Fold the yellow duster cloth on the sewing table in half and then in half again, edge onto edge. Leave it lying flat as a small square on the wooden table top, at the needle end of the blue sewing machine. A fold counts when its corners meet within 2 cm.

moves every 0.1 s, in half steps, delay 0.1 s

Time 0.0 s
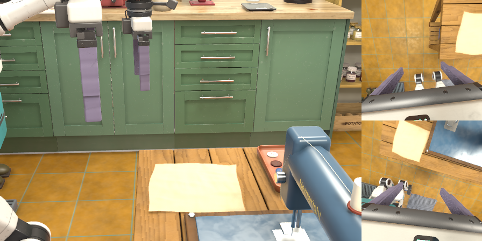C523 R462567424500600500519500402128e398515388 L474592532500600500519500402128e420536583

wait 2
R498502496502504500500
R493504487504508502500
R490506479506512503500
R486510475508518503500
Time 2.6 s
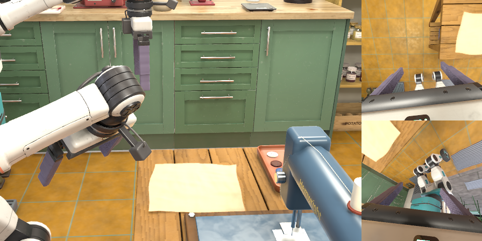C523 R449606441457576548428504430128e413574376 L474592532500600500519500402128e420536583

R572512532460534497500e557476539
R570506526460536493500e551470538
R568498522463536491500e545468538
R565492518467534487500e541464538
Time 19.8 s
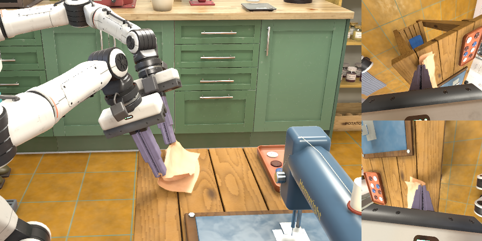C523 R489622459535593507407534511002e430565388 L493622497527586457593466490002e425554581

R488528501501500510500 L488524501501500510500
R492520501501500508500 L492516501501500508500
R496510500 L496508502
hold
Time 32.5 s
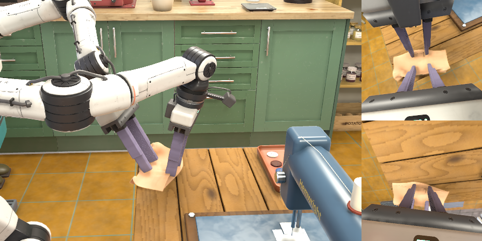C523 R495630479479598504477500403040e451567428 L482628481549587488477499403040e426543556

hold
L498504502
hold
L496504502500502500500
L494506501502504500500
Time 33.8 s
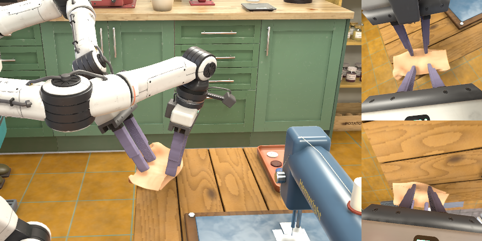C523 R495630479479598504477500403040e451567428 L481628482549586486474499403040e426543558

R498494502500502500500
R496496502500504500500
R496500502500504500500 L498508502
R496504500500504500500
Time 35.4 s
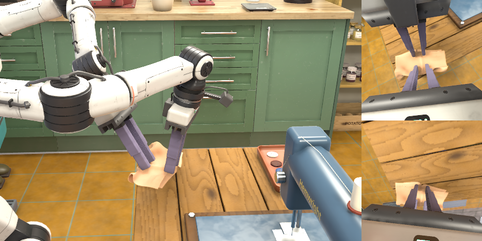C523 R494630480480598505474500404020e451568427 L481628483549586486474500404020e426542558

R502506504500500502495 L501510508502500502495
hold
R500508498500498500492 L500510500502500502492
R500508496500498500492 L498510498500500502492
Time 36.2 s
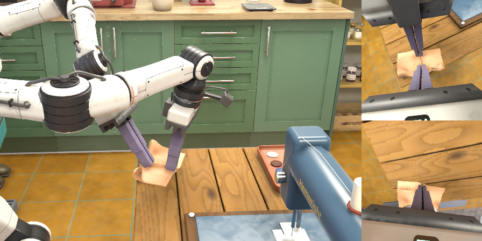C523 R494630480480598506474500404003e451568427 L481628483549586486474499404002e426543558

R499510494 L497510494
hold
R501510494
hold
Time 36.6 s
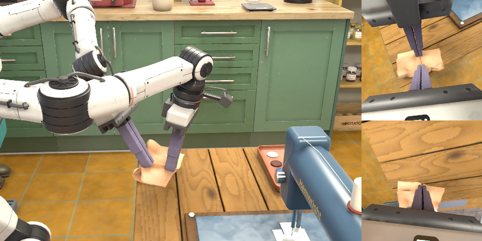C523 R494630479480598506474501404003e451568426 L481628482549586486474499404002e426543558

hold
hold
R502502498 L498500500
R502490498 L498490502
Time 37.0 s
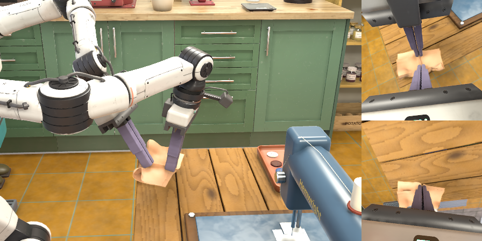C523 R494629479480598506474501404003e451568426 L481628482549586486474499404002e426543558

R502472502 L500472504
R501456508 L499454508
R501448516502498498500 L501446514504498498500
R502446524504496498500 L502444522506496499500
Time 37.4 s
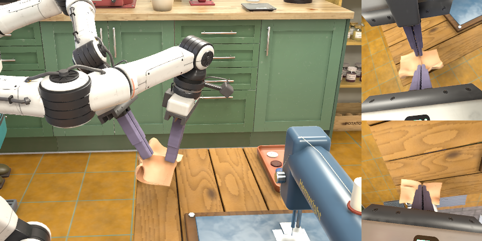C523 R494623481480598506474500403002e451565428 L481621483548586486474500404002e425540560

R503444536510494499500 L501444534510494499500e483458509
R504444551514494497500 L502444546514494497500
R505450559516492495500 L504448552516492497500
R505456565518492496500 L503456558518492498500
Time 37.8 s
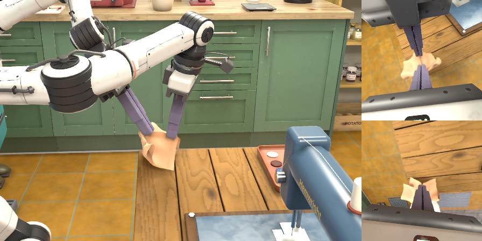C523 R495609491481597514479510403002e452559434 L481608493551586497479510403002e421530563

R504470571518492498500 L505470565520490498500
R506484575518492498500 L506482571520490498500
R507496579518490498500 L506494575518490498500e489480513
R507500581518490498500 L505498577518492498500
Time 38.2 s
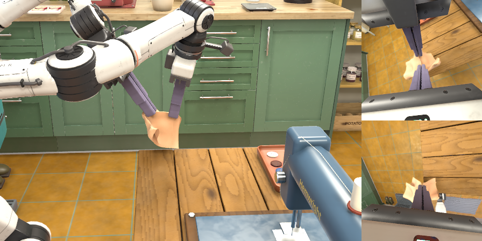C523 R496605507481595526486523404002e452558443 L482603508552585513486524404002e418526565

R505502579518492496500 L504500573518492498500
R506502571518494496500 L504500567518492498500
R504502552514496497500 L504500551514494499500
R503502534508496499500 L501500532508496499500
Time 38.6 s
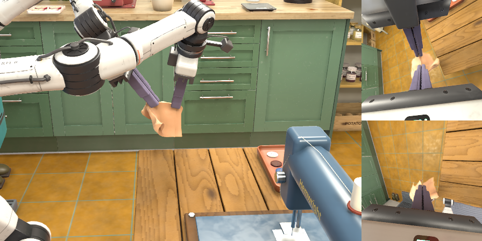C523 R497605522481591536491535407002e452559452 L483603522552581526491535407002e417524569

R502500518 L501500516
R501500506502500500500 L499500506502498500500
hold
hold
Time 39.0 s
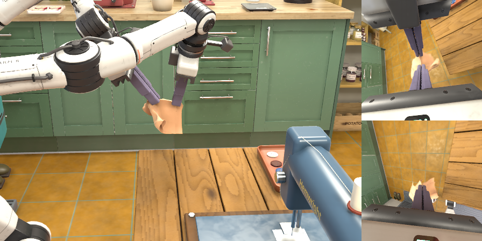C523 R497605524481591538492537407002e451559454 L484603524552581528492537408002e417524569

L500500498
R500500500
hold
hold
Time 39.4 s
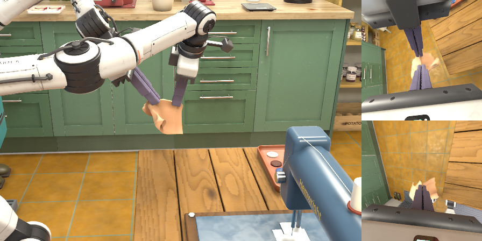C523 R497605524481591538492537407002e451559454 L484603524552581528492537408002e417524569

hold
hold
hold
hold
hold
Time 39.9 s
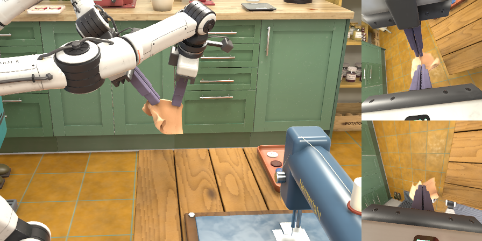C523 R497605524481591538492537407002e451559454 L484603524552581528492537408002e417524569

hold
hold
hold
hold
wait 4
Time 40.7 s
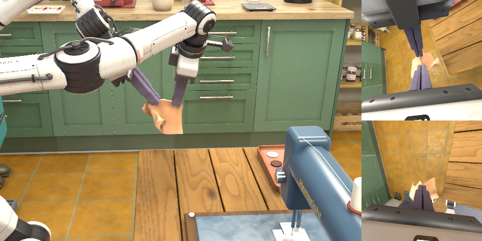C523 R497605524481591538492537407002e451559454 L484603524552581528492537407002e417524569

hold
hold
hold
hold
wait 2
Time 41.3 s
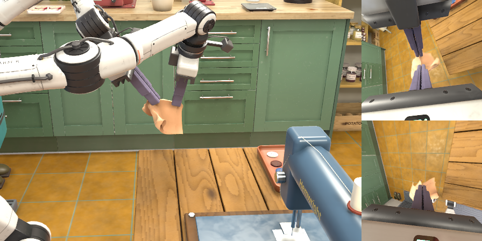C523 R497605524481591538492537407002e451559454 L484603524552581528492537407002e417524569

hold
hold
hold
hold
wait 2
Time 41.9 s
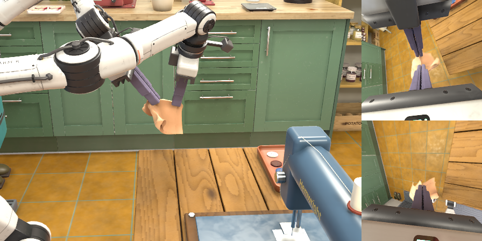C523 R497605524481591538492537407002e451559454 L484603524552581528492537407002e417524569

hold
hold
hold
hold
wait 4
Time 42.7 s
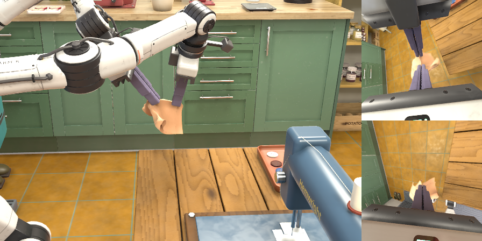C523 R497605524481591538492537407002e451559454 L484603524552581528492537407002e417524569

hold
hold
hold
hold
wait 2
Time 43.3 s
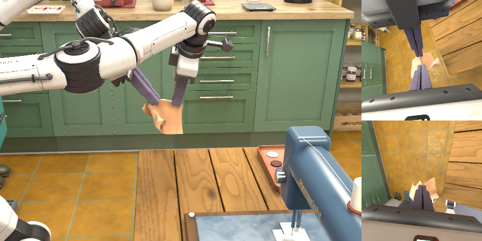C523 R497605524481591538492537407002e451559454 L484603524552581528492537407002e417524569

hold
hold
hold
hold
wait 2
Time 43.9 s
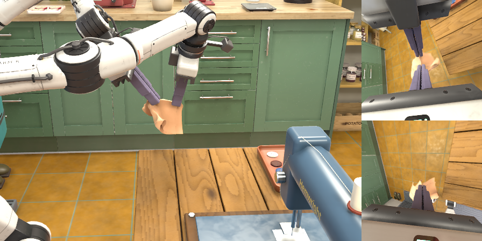C523 R497605524481591538492537407002e451559454 L484603524552581528492537407002e417524569

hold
R500514500506500499500 L500514500504500498500
R500530500510500497500 L500532500510500499500e506508474
R502546500516500497500 L500552498516502499500e512516459
R502556500520500500500 L500562498518502498500
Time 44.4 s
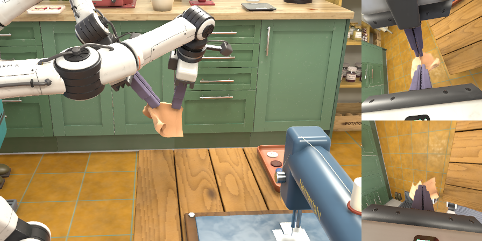C523 R497608524482589541493540409002e452562450 L484607524552579531492540409002e418525566

R500564498520500500500 L500564496516500497500
R501562494516500499500 L501562492512500499500e521546464
R499554488510500499500 L499554486510500499500e522554476
R500544482506500499500 L498546480506500499500e522558482
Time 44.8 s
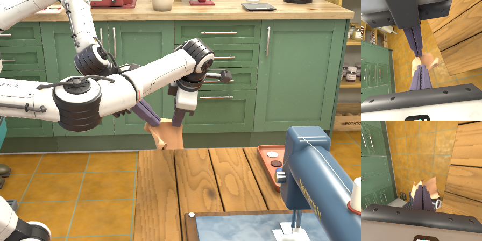C523 R497622523482583553493553415002e452576438 L484622523553574540492552415002e423536556

R499528470 L497528470504500498500e516550481
R499512460 L497510462e512544481
R498500458 L498500458498500500500e508534483
R498498458496500500500 L498498458496500500500e502518482
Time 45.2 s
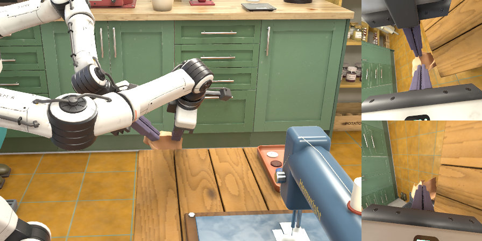C523 R497628517483582555493555416002e451579433 L483627517554573542493554416002e426544552

R497496460492500501500 L497496460492500501500
R499494464490500501500 L497494464490500501500
R498496474490500501500 L496494472490502501500
R500496480492500501500 L498496480492502499500
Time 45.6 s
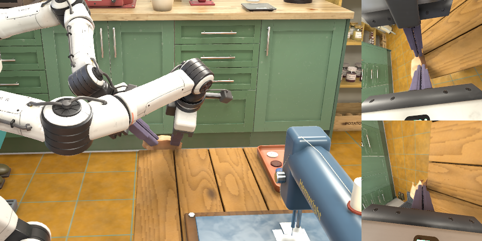C523 R496627509483584551493551414002e450578427 L483626508553575538493549413002e426547549

hold
R500500496
hold
hold
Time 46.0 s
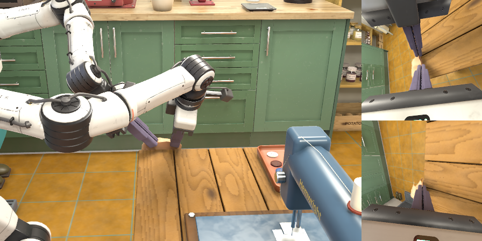C523 R496626506482586548493547412002e450576427 L483626506554577535492546412002e426547549

hold
hold
hold
hold
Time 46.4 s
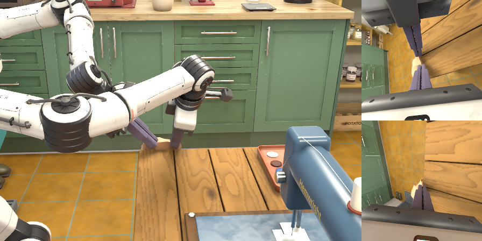C523 R496626506482586548493547412002e450576427 L483626506554577535492546412002e426547549

hold
hold
hold
hold
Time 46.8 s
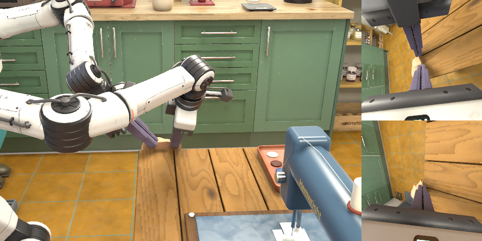C523 R496626506482586548493547412002e450576427 L483626506554577535492546412002e426547549

R503500494496502500500 L501500492496500502500
R503500486492504499500 L503498486494502501500
R504500478490504499500 L504498478490504501500
R507500470486504501500 L506500472486504501500
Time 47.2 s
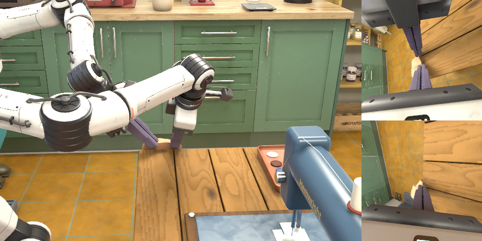C523 R496626504483588545491544411002e450575426 L483625504554578532491543410002e426547550

R507500466484506503500 L506500472484504503500
R507502468484506501500 L506500472484506503500
R507502468486506501500 L507500470486506503500
R507500468486506501500 L507500470486506501500
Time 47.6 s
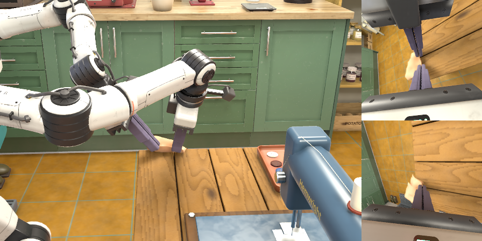C523 R497626498484592537488535407002e450573426 L484625499553582523488534407002e427548552

R506502474488506501500 L508500477488504501500
R506502482492504501500 L505500484492504501500
R503500490
L500500498
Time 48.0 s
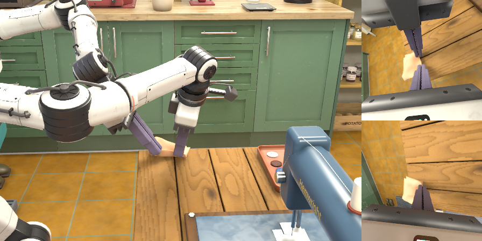C523 R499626493484594530484527405002e451571427 L486625493553584514484526405002e427549553

hold
hold
R503502492496502500500 L501502494496502500500
R505502484494504501500 L503502486494504501500
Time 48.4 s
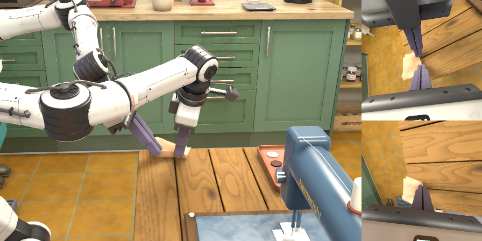C523 R499626492484594529484527405002e451571427 L486625493553584513484526405002e427550553

R506504476492504503500 L506502478490504501500e502504498
R507506468488506503500 L509504471488506501500e500500500
R509504465488506501500 L509504469488508501500e502508500
R509504465488506501510 L511502471488506503510e502512502
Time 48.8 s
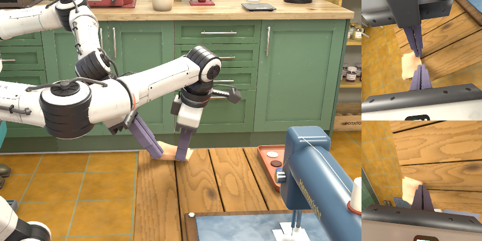C523 R500627487483596524480521404002e451570427 L487626489553585506480519404002e427550553

R509504467488506503508 L510504473488506503508
R509504471488506503522 L506504472488506501522
R504504478488504503500 L504502480488504501500
R501502488490502501500 L501502488490502501500
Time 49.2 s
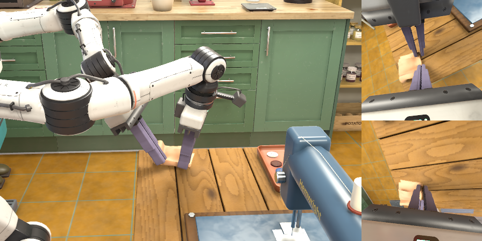C523 R502628480482597517475512404010e451568428 L489627483551586496475510404008e428553554

R499502494490500501500 L499502492492502501500
R499500494492500501500 L499500494492500501500
R499500494494500501500 L500500496492500503500
R498500496494500501500 L501500494494500501500
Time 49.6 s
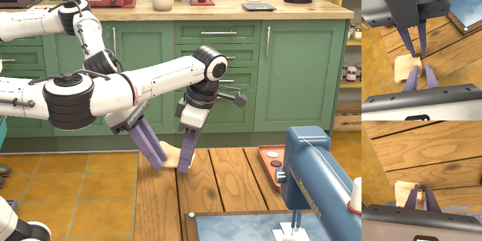C523 R502628478481598509474504403024e452567431 L489627480550586489475503403024e428555557

R498500498494500501500 L498500496496500502500
R500500498496500502500 L498500498496500502500
hold
hold
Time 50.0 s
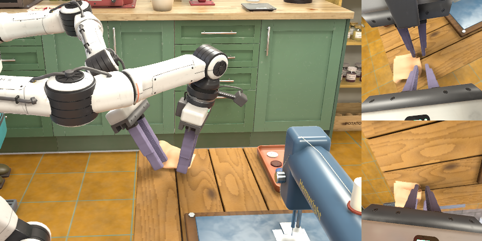C523 R501628477480598506474500403024e452567433 L488627480549586486474499403024e428555557

hold
L500500500
R500500500
hold
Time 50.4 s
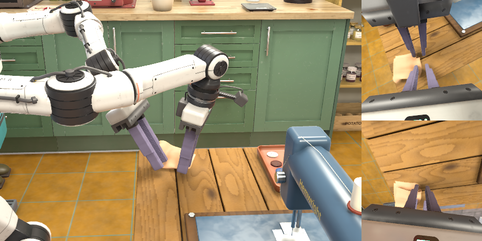C523 R502628477480598506474500403024e452567433 L489627480549586486474499403024e428555558

R500494500 L498494500
R500486500 L496486500
R500474500 L494474501
R498462500 L490462503
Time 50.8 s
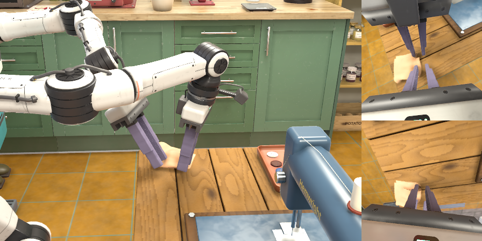C523 R502626477480598506474500403024e452566433 L488625480549586486474499403024e428554558

R498460500 L490460503
R500468500 L492468501
R500482500 L496482500
R500492500
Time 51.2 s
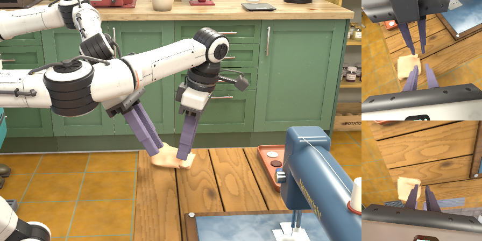C523 R501619477480598506474500403024e452562433 L486617480549586486474499403024e428550559

hold
L500500500
hold
L501498506498504498517e499492510
L503498514496510496500
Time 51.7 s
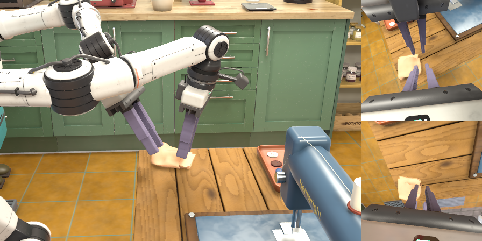C523 R501618477480598506474500403024e452562433 L486617480549586486474499403024e428550560

L504498528495518494535
L502498542491528491500
L503494554487536487540
L505494559485540485521
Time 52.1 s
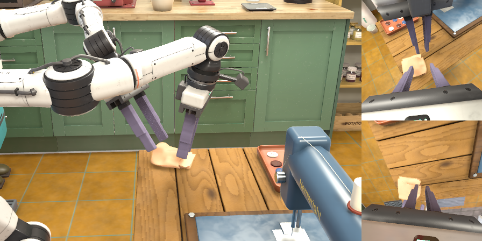C523 R501618477480598506474500403024e452562433 L487616487551582473458496409066e427550572

L505496559485542487521
L509500559485542487500e459532601
L511504557485542487519
L513508553485540485500
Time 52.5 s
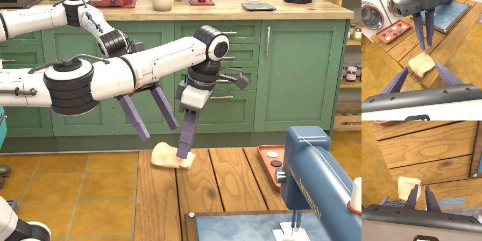C523 R501618477480598506474500403024e452562433 L488616500547572449432492427105e420557597

L518508552487538485513
L518508552487538485500e469592535
L516514548487538485500
L513526539489536487500
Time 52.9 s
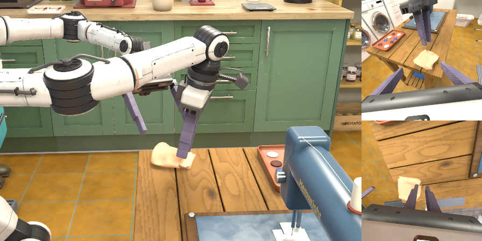C523 R501618477480598506474500403024e452562433 L492617512536561429414494450128e412571609

L512534525489534487500
L509544511491528489500
L508546503493520491500
L506536499495514492500
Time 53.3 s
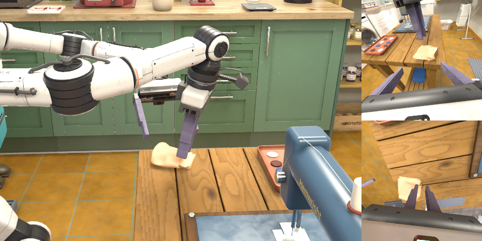C523 R501618477480598506474500403024e452562433 L494626517523552418404498472128e411587606

L502522500497510494500
L500510500
hold
hold
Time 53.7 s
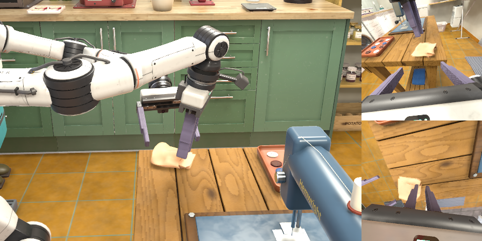C523 R501618477480598506474500403024e452562433 L495630516520550415403501478128e412592601

hold
R491502509498500496507
R482502521497498492515
R469504529497498490500
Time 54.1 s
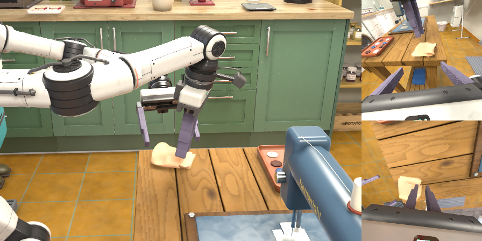C523 R500618478482598505474500403024e452562432 L495630517520550416403501477128e412591602

R463504537497500488517
R458504541497498486500
R458506541497498486503
R461508539497498486500
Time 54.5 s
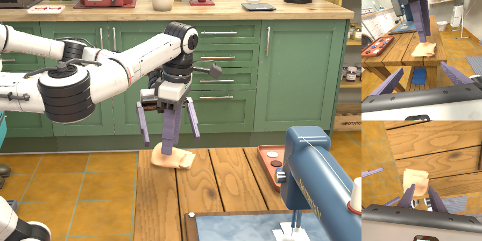C523 R492619487492600502476500403050e451563428 L495630517520550416403501477128e412591602

R465510535497500488500
R476518522497500492500
R489526511
R502526504
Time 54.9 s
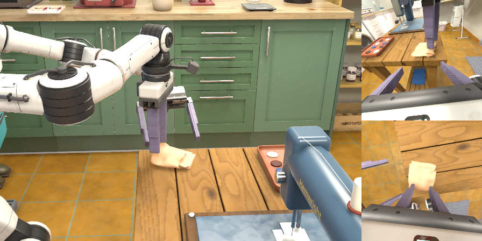C523 R486623493501600499476499403050e451564427 L495630517520550416403501477128e412591602

R506520501
R510514497
R514510495
R516506495
